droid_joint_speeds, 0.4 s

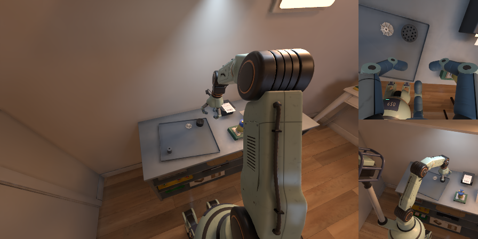R joints 18 30 88 2 54 95, 506 -175 963, 0 -1 -100, -42 -91 1, 48, tips 0 -32 133, 28 16 132, -28 16 133. Torso joints 268. Base. Camera 48 187 1515, 64 -20 -74, -30 -95 0

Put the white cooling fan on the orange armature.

[-0.38, 0.23, -0.21, -0.05, -0.04, 0.49, 0.66, 0.000, 0.000, 0.000, 0.000, 0.000, 0.000, 0.000, 0.000, 0.000, 0.000, 0.000, 0.000, 0.000]
